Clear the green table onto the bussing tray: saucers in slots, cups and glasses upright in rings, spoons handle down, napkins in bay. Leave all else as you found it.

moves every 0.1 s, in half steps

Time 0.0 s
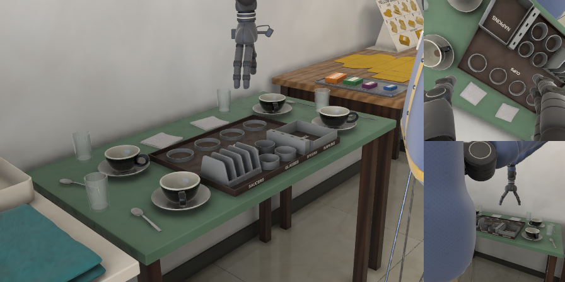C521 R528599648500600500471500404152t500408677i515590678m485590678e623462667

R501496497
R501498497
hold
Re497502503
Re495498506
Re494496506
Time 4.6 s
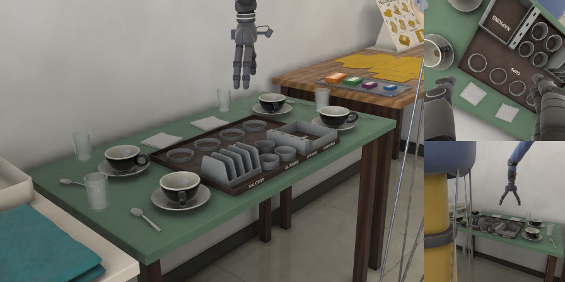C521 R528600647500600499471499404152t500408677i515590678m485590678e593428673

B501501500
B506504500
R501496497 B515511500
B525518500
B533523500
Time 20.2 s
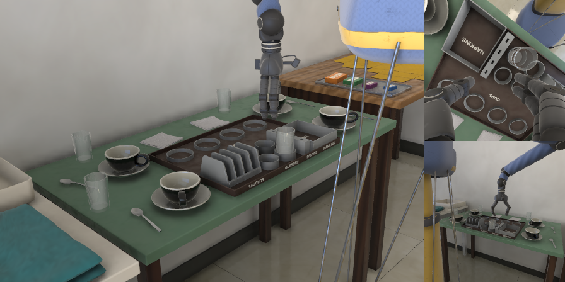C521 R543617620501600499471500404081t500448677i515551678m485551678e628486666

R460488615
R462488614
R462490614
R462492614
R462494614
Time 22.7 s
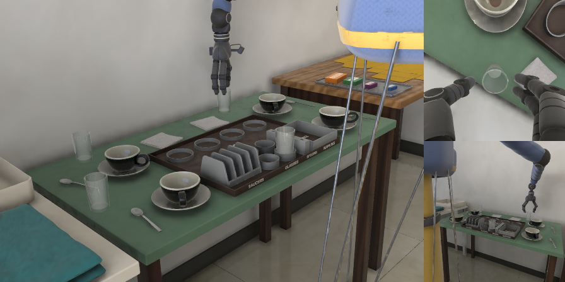C521 R509628720500600500471500404077t500450677i515550678m485550678e596507663

R501544496500500500500t500505500i500496500m500496500
R501524497t500501500i500499500m500499500
Rt500504500i500497500m500497500
Rt500499500i500499500m500499500
Rt500499500
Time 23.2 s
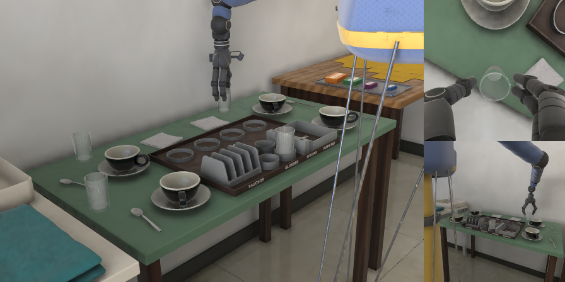C521 R509633720500600500471500404073t500452677i515547678m485547678e594510662

hold
hold
Rt500509500i500492500m500492500
Rt500512500i500488500m500488500
Rt500512500i500488500m500488500
Rt500512500i500488500m500488500
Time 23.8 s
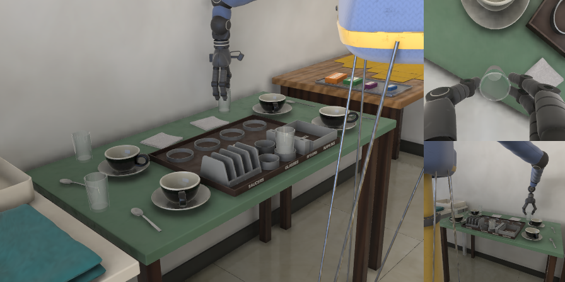C521 R508633720500600500471500404052t500462677i515537678m485536678e594510662

Rt500502499i500499499m500499499
Rt500504499i500498499m500498499
Rt500508497i500495498m500495498
Rt500509498i500494499
R503486495t500510498i500492499m500492499
R503472495
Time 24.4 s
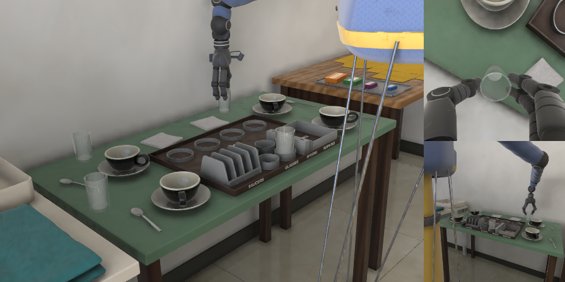C521 R508632719500600500471500404049t500464676i515536678m485536678e594510662

R507458477i500491498
R514452445m500492498
R523452420i500492498
R528458399
R529464391
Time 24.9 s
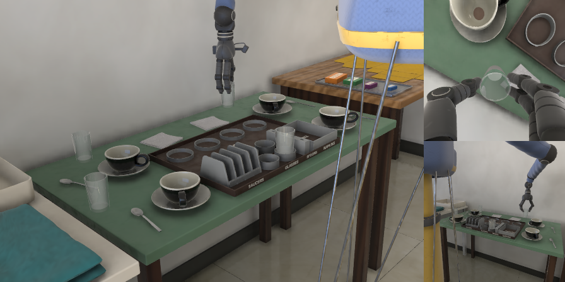C521 R513622704500600501471501404048t500464676i515535678m485535678e609501665

R530470386
R529474384
R529478384
R531480384
R531482384
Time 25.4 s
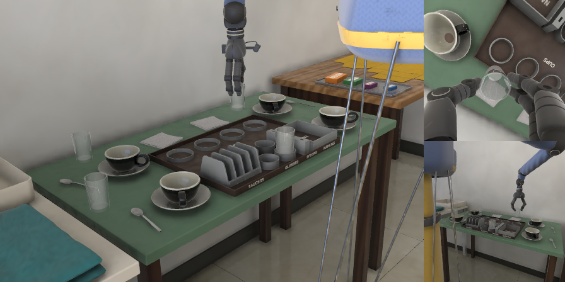C521 R521616673500600501471501404048t500464676i515535678m485535678e622490666

R530484382
R531486384
R530492382497500499500
R529496382
R529500382
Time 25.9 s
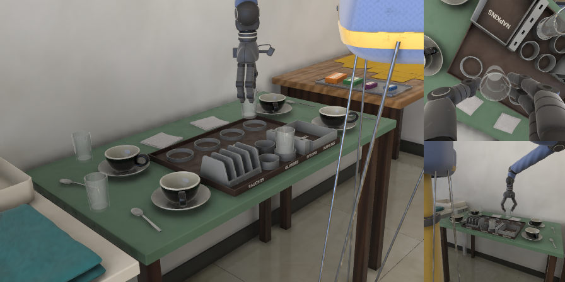C521 R529613641500600501471500404048t500464676i515535678m485535678e625487666

R531506384
R530516388
R528528393e491540492
R522538416
R513540448
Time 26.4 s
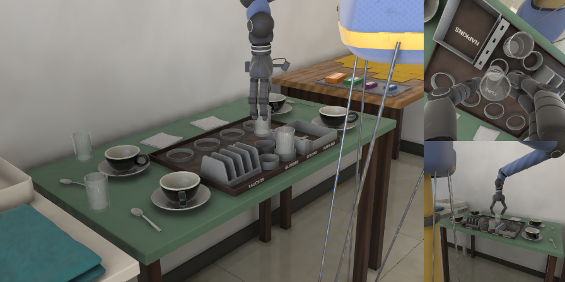C521 R536620613500600500471500404048t500464676i515535678m485535678e623497664

R507530477
R503514491
hold
hold
hold
hold
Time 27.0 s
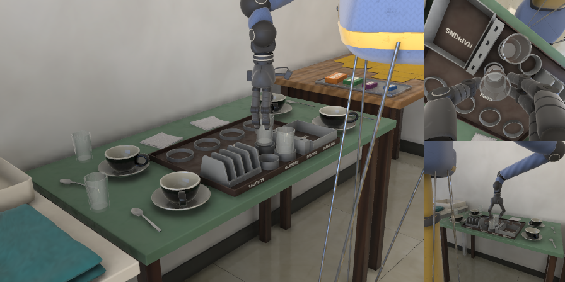C521 R537624610500600499471499404048t500464676i515535678m485535678e623501663

R501500502
R499506503
R500508500
R501506497
R501506497
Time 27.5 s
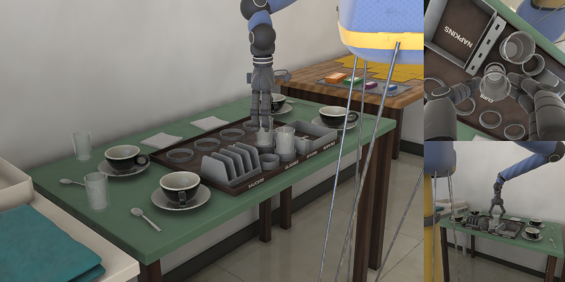C521 R536627611500600499471499404048t500464676i515535678m485535678e623502663

R501506496
R501508496
R501508497
R501508497
R501506497
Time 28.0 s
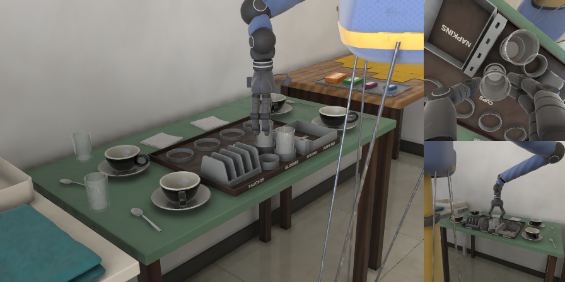C521 R536630611500600499471499404048t500464676i515535678m485535678e623504662

R501506497
R501508497
R501508497
R501496497
hold
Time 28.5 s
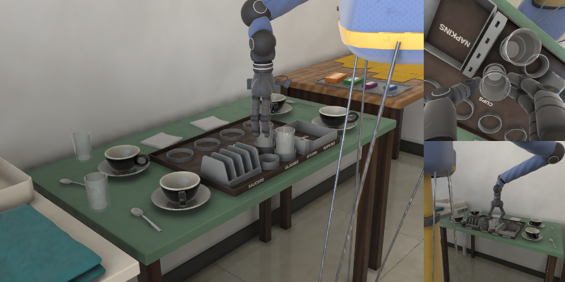C521 R536631611500600499471499404048t500464676i515535678m485535678e623504662

hold
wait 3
R501496497i500494499m500494499
Rt500504499i500497500m500497500
R501494497t500499500i500501500m500501500
R501490497t500498500i500502500m500502500
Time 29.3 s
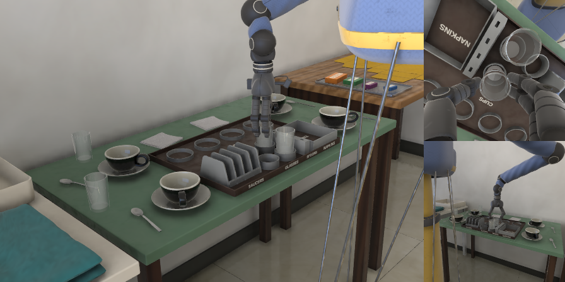C521 R536631611500600499471499404050t500463676i515536678m485535678e623504662

R501472497t500497500i500503500m500503500
R499454496t500496500i500504500m500504500
R486450490502496499500t500491500i500509500m500509500
R472454477502492499500t500487500i500513500m500513500
R443464457500488500500t500489500
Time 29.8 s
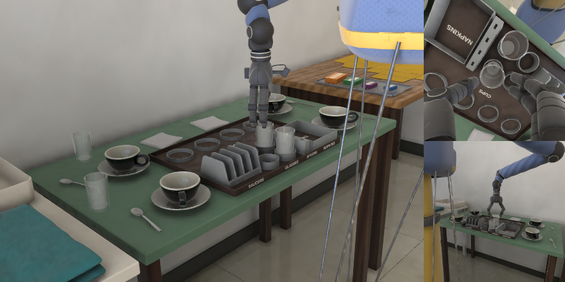C521 R533621609500600500473500404068t500454677i515544678m485544678e621503663

R422474443500484500500m500507500
R427484447499484498500
R443490459501488497500e430536490
R453494464502490499500e431504500
R454492466500490500500e432492504
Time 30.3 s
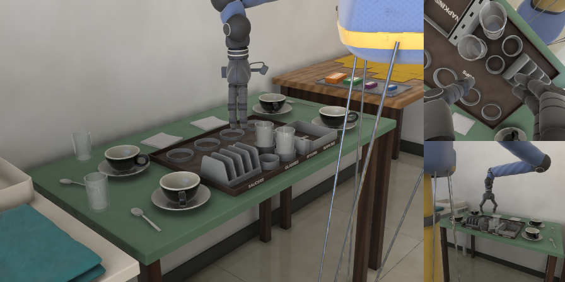C521 R516617597500600500486500401081t500447677i515551678m485551678e601516659

R451492463500490500500e428490503
R446492460500488500500e423490501
R443494457500488500500e419492496
R440494456500488500500e416492492
R432492448500484500500e406492487
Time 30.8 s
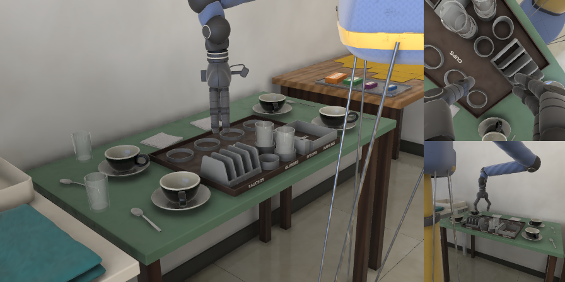C521 R501616587500600500497500400081t500447677i515551678m485551678e578515658

R422492443500482500500e395492480
R411494435500482500500e384492471
R403494431500480500500e382494463
R400494428501478502500e383496454
R400496428501478502500e388498449
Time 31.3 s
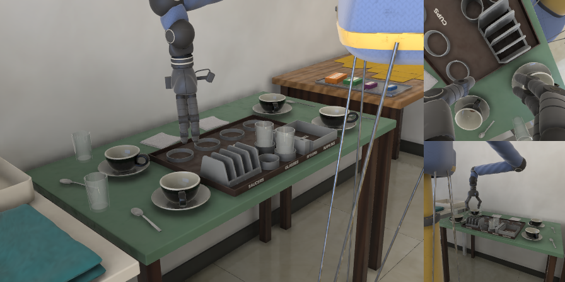C521 R476616570500600500516500401081t500447677i515551678m485551678e545514649

R402496428500478500500e395500445
R402498428500478500500e399500439
R405498431501480502500e410500438
R410500434501480502500e414494439
R410500432501480502500e404462440
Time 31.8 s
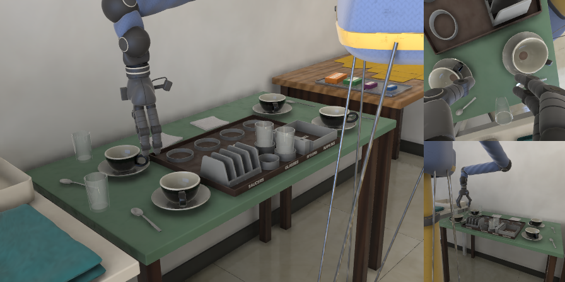C521 R449616551500600500535500406081t500447677i515551678m485551678e517513631

R408502432501480502500e391424438
R404502433499480503500e385404427
R406506433499480503500e393406418
R420508443499482503500e419442422
R444514461501488502500e455488443
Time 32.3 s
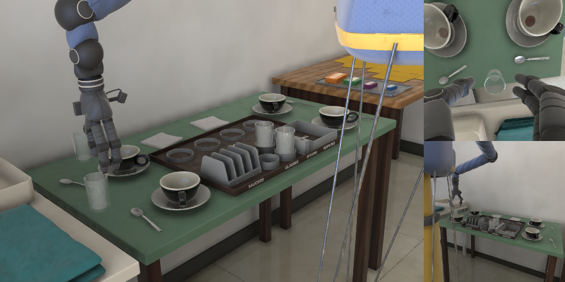C521 R424619534500600500552500415081t500447677i515551678m485551678e488492610

R470512478501494502500e482508470
Re495508489
R501498497
R503498497498500501500
hold
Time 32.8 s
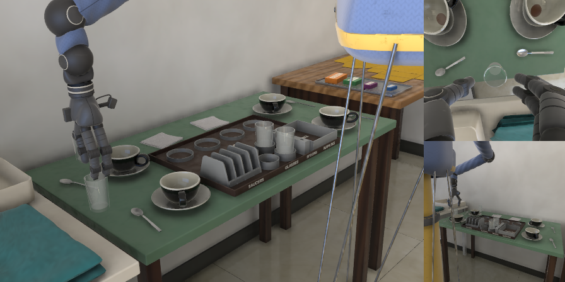C521 R420621532500600500554500416081t500447677i515551678m485551678e485492606

hold
hold
hold
hold
hold
R507520502t500502500i500499500m500499500
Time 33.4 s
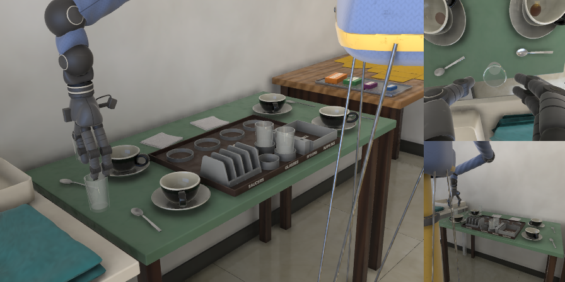C521 R420621531500600500554500416081t500447677i515551678m485551678e485492607

R509542503502500499500t500505500i500496500m500496500
R509552501t500502500i500499500m500499500
R504544499t500505500i500495500m500495500
R501526497t500502500i500499500m500499500
R501506497t500501500m500499500
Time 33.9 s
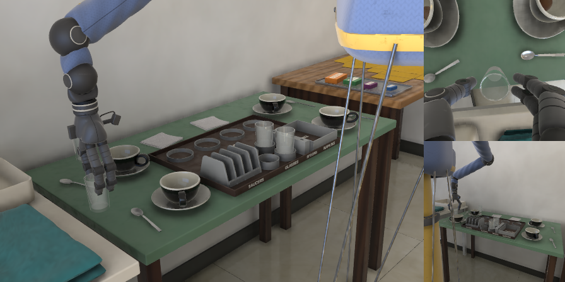C521 R421632532500600500554500416073t500452677i515547678m485547678e486499604

Rt500499500
hold
Rt500504500i500496500m500496500
Rt500512500i500488500m500488500
Rt500512500i500488500m500488500
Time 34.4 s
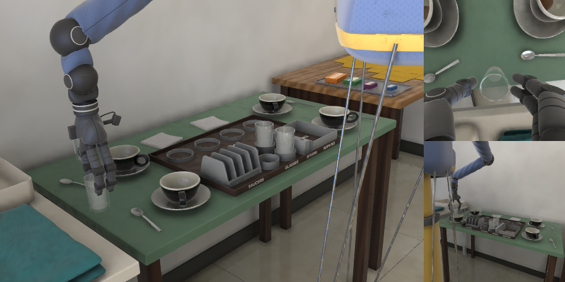C521 R421632532500600501554500416066t500456677i515544678m485544678e486499605

Rt500512500i500488500m500488500
Rt500503500i500498500m500498500
Rt500502499i500500499m500499499
Rt500506498i500498499m500496499
Rt500509497i500495498m500493498
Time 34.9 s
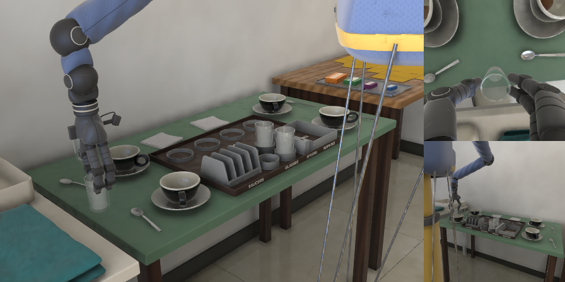C521 R421632532500600501554500416050t500464676i515536678m485537678e486499605

R501494497t500508498i500495499
R504480499t500509498i500493499m500490498
R509464501
R531450511
R557440522e527464554
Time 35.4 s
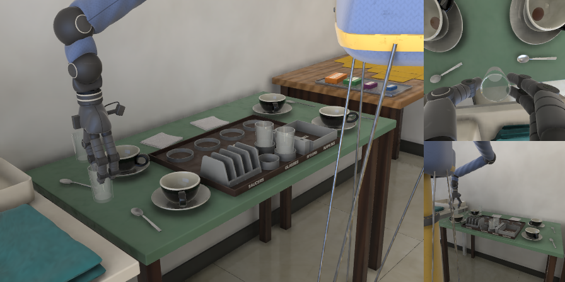C521 R426625534500600501554501416049t500464676i515534677m485537678e488496609

R582436533e543464571
R596440539e553466578
R599444543
R600448540
R602452540
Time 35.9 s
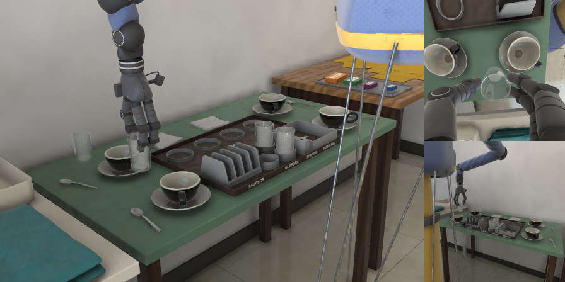C521 R452609545499600500554501416049t500464676i515534677m485537678e503486629

R603454541
R606458545e573472567
R608462544e576474564
R608466544e582480561
R610470545e590480562
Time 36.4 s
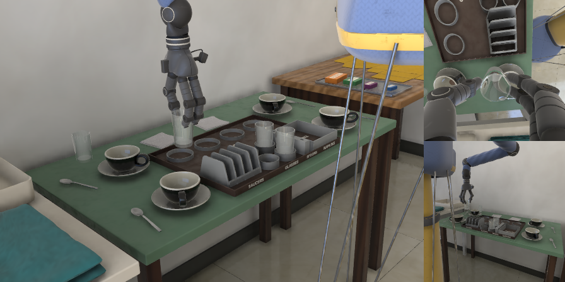C521 R481599558499600500554501416049t500464676i515534677m485537678e523480647

R612474545
R610480545e599482555
R610488545e595468550
R610496545e603472548
R610506544e617490547
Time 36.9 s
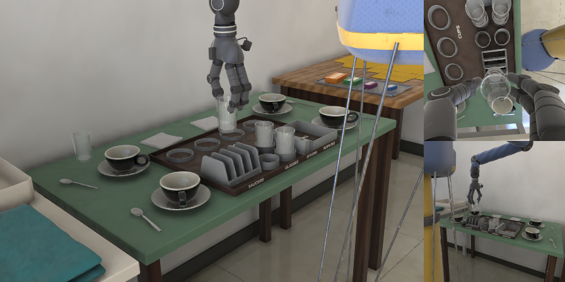C521 R511596571499600500554501416049t500464676i515534677m485537678e549473661

R610522544e626506541
R603542541e623516533
R589560537e610522523
R569580527e586532515
R547590517e556536506
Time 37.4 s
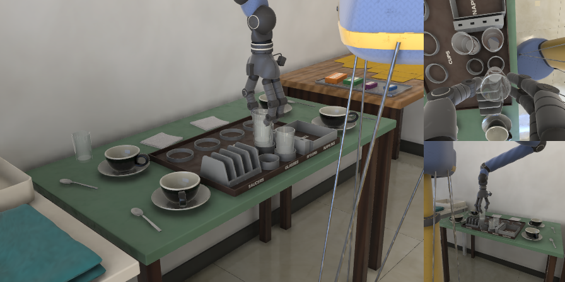C521 R534613581500600500554500416049t500464676i515534677m485537678e576479668

R526578509500498500500e540538500
R509554501
R504526499
hold
hold
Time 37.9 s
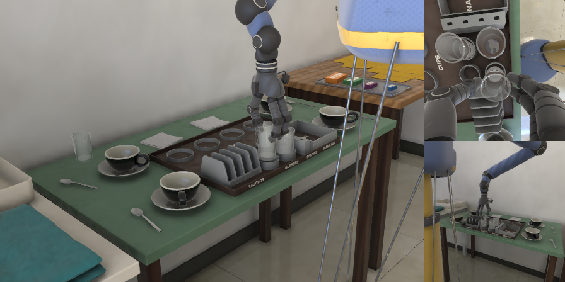C521 R536624582500600500555500416049t500464676i515534677m485537678e580486667

hold
hold
hold
R499496496
R498496494
hold
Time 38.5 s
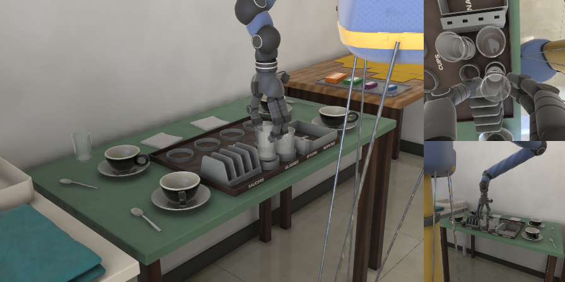C521 R536623582500600500555500416049t500464676i515534677m485537678e579486667

hold
hold
R504498499
R506502500
R506504500
R504506499
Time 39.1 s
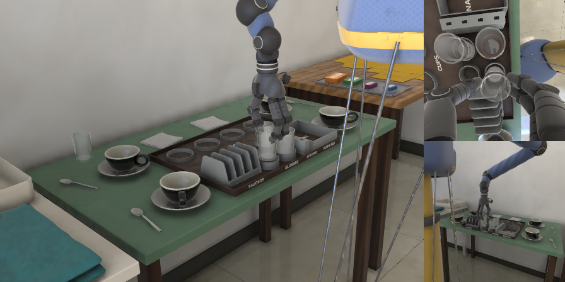C521 R537624582500600500555500416049t500464676i515534677m485537678e580486667

R501508497
R501508497
R501508497
R501508497
R501508497
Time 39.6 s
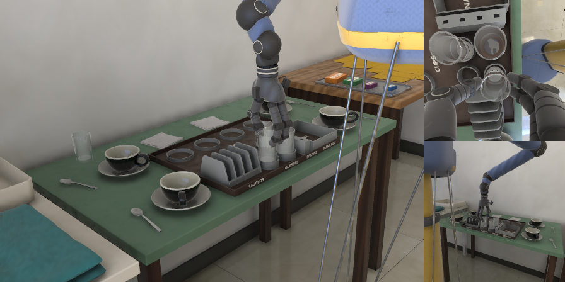C521 R536627582500600500555500416049t500464676i515534677m485537678e580487667

R501508497
R501508497
R501508497
R501508497
R501508497
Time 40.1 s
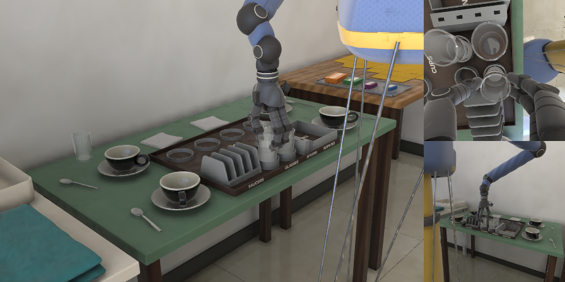C521 R536631582500600500555500416048t500464676i515534677m485536678e579489667

R501496497
hold
hold
hold
hold
hold
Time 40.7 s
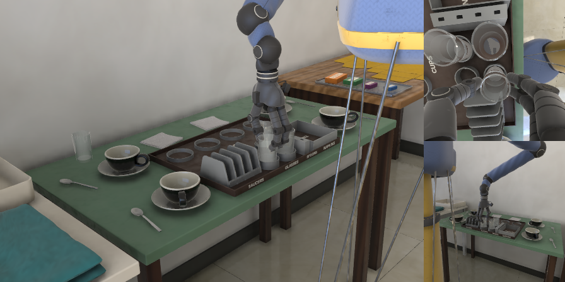C521 R536630582500600500555500416048t500464676i515534677m485536678e579489667

R503496497t500507499i500496499m500493499
R503494497t500503500i500498500m500497500
R501494497t500499500i500501500m500501500
R499490498t500498500i500502500m500502500
R501474497t500497500i500504500m500503500
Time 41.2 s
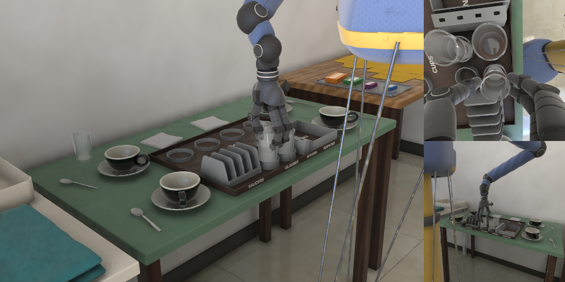C521 R537629582500600500555500416052t500462677i515535678m485538678e580489667

R499458498t500496500i500504500m500504500
R485454500500504500500t500488500i500512500m500511500
R468458504500506500500t500486500i500514500m500512500
R436466511500512500500t500489500
R407474516500516500500t500495500e450480494
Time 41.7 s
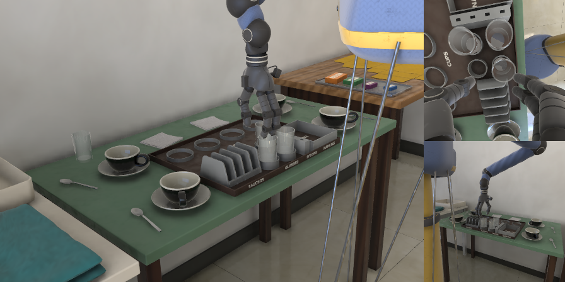C521 R527619584499600500549500413080t500448677i515550678m485550678e578484668

R391482521502518499500
R388486522502520499500
R389488522500520500500
R389488522500520500500e443494486
R388488522503520501500e436494482
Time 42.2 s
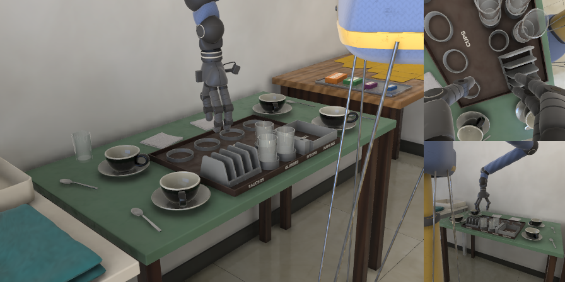C521 R496616591500600499532499405081t500447677i515551678m485551678e561482664

R388490522503520501500e435494480
R388492522501520502500
R388494522501520502500
R389494522501520502500
R389496522501520502500e434506468
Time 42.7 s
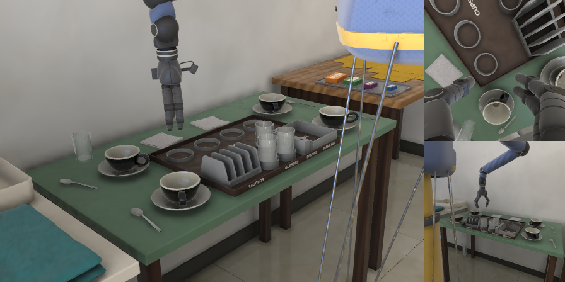C521 R464615598500600499514499401081t500447677i515551678m485551678e543482658

R389496522503520501500e431504465
R389496522503520501500e429508461
R388496522501520502500e431506461
R388498522501520502500
R388498522503520501500
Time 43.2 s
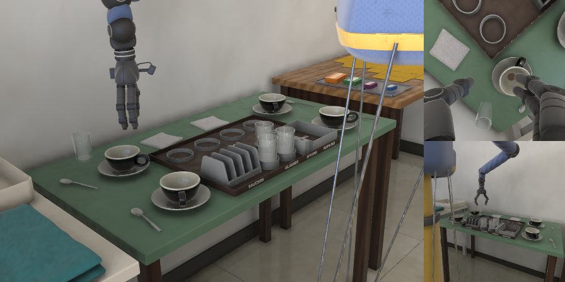C521 R433616605501600499494499400081t500447677i515551678m485551678e524483647

R389500522503520501500
R389502522501520502500
R389504522501520504500e422518430
R393506520503520503500e419518420
R399510519503518503500e418522412
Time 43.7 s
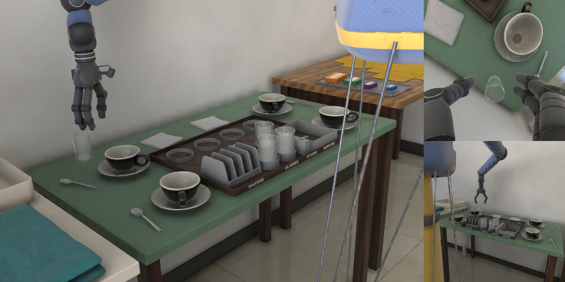C521 R402618611501600499476499403081t500447677i515551678m485551678e503487629

R424514513503514501500
R452512508503508501500
R480508504503504503500
hold
hold
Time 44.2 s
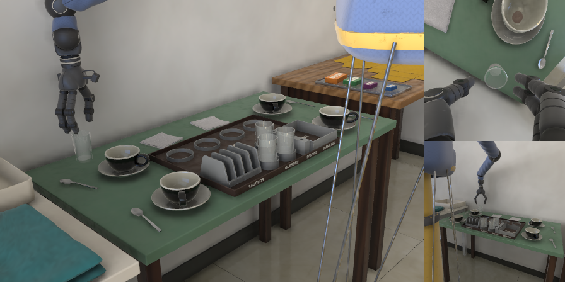C521 R393621614500600500470500405081t500447677i515551678m485551678e493490618

hold
hold
hold
hold
R504498499
